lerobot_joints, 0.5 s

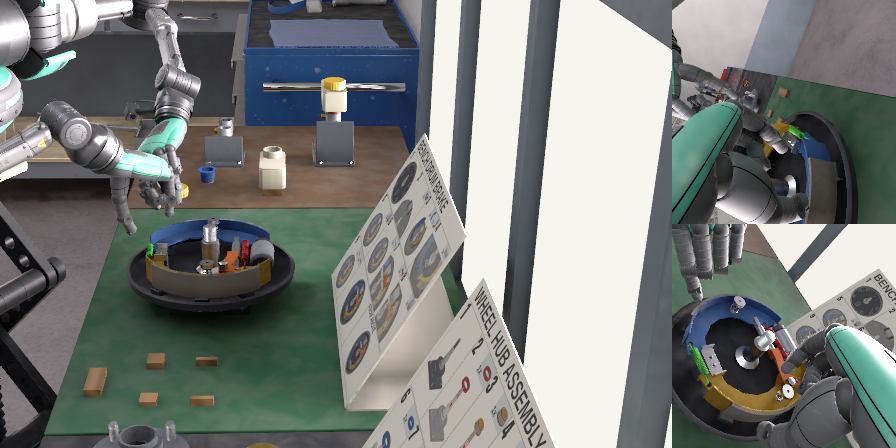R joints 56 43 -52 116 74 -63 -8, 445 -14 182, 6 14 -99, 38 91 15, 34, tips 15 13 125, 15 81 126, 6 43 74, -10 40 66, -22 39 60. L joints 93 89 -108 137 105 -29 -67, 357 153 136, 39 -17 -91, 1 98 -18, 28, tips 15 -17 125, 15 -77 125, 6 -44 74, -10 -40 66, -21 -39 60. Torso joints 275. Base. Camera 1338 -1214 800, -40 83 -39, 90 44 2
{"right_j1.pos": 56.4, "right_j2.pos": 42.6, "right_j3.pos": -52.5, "right_j4.pos": 115.7, "right_j5.pos": 73.7, "right_j6.pos": -63.3, "right_j7.pos": -7.8, "right_grip.pos": 36, "right_thumb_x.pos": 15.2, "right_thumb_y.pos": 12.7, "right_thumb_z.pos": 124.6, "right_index_x.pos": 15.2, "right_index_y.pos": 80.8, "right_index_z.pos": 125.7, "right_middle_x.pos": 6.4, "right_middle_y.pos": 43.2, "right_middle_z.pos": 73.8, "right_ring_x.pos": -10.0, "right_ring_y.pos": 40.3, "right_ring_z.pos": 66.2, "right_little_x.pos": -21.6, "right_little_y.pos": 39.2, "right_little_z.pos": 59.7, "left_j1.pos": 93.2, "left_j2.pos": 89.2, "left_j3.pos": -108.1, "left_j4.pos": 136.9, "left_j5.pos": 105.1, "left_j6.pos": -28.9, "left_j7.pos": -66.9, "left_grip.pos": 29, "left_thumb_x.pos": 14.8, "left_thumb_y.pos": -16.9, "left_thumb_z.pos": 124.5, "left_index_x.pos": 15.0, "left_index_y.pos": -76.6, "left_index_z.pos": 125.4, "left_middle_x.pos": 6.4, "left_middle_y.pos": -43.7, "left_middle_z.pos": 74.2, "left_ring_x.pos": -10.2, "left_ring_y.pos": -40.2, "left_ring_z.pos": 65.8, "left_little_x.pos": -21.1, "left_little_y.pos": -39.0, "left_little_z.pos": 59.5, "t1.pos": 274.5, "forward.pos": 0.0, "left.pos": 0.0, "turn_left.pos": 0.0}

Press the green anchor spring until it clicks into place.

{"right_j1.pos": 56.3, "right_j2.pos": 42.6, "right_j3.pos": -52.5, "right_j4.pos": 115.7, "right_j5.pos": 73.8, "right_j6.pos": -63.3, "right_j7.pos": -7.8, "right_grip.pos": 36, "right_thumb_x.pos": 15.4, "right_thumb_y.pos": 13.2, "right_thumb_z.pos": 124.7, "right_index_x.pos": 15.2, "right_index_y.pos": 81.0, "right_index_z.pos": 125.7, "right_middle_x.pos": 6.4, "right_middle_y.pos": 43.2, "right_middle_z.pos": 73.9, "right_ring_x.pos": -10.1, "right_ring_y.pos": 40.0, "right_ring_z.pos": 65.8, "right_little_x.pos": -20.9, "right_little_y.pos": 39.0, "right_little_z.pos": 59.2, "left_j1.pos": 89.0, "left_j2.pos": 82.3, "left_j3.pos": -109.1, "left_j4.pos": 132.7, "left_j5.pos": 116.2, "left_j6.pos": -27.8, "left_j7.pos": -88.3, "left_grip.pos": 29, "left_thumb_x.pos": 14.9, "left_thumb_y.pos": -17.1, "left_thumb_z.pos": 124.5, "left_index_x.pos": 15.0, "left_index_y.pos": -76.6, "left_index_z.pos": 125.4, "left_middle_x.pos": 6.3, "left_middle_y.pos": -43.3, "left_middle_z.pos": 73.8, "left_ring_x.pos": -10.3, "left_ring_y.pos": -40.6, "left_ring_z.pos": 65.6, "left_little_x.pos": -21.6, "left_little_y.pos": -38.8, "left_little_z.pos": 59.7, "t1.pos": 274.5, "forward.pos": -0.1, "left.pos": 0.2, "turn_left.pos": 0.0}
